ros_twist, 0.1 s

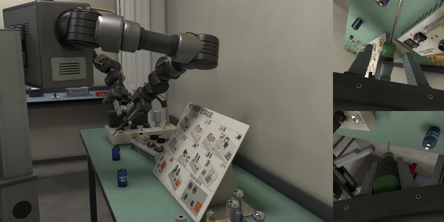R 386 -6 181, -23 66 -72, -36 -74 -57, 29. L 385 31 178, -21 -72 -67, 95 0 -31, 54. Base. Camera -441 -1248 490, 63 76 -19, 77 -64 -1

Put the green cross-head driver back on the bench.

right_twist: {linear: {x: 0.000, y: 0.000, z: 0.000}, angular: {x: 0.00, y: 0.00, z: 0.00}}
right_gripper: {position: 0.000}
left_twist: {linear: {x: -0.010, y: -0.033, z: -0.032}, angular: {x: 0.00, y: 0.00, z: 0.00}}
left_gripper: {position: 0.054}
cmd_vel: {linear: {x: 0.000, y: 0.000}, angular: {z: 0.00}}
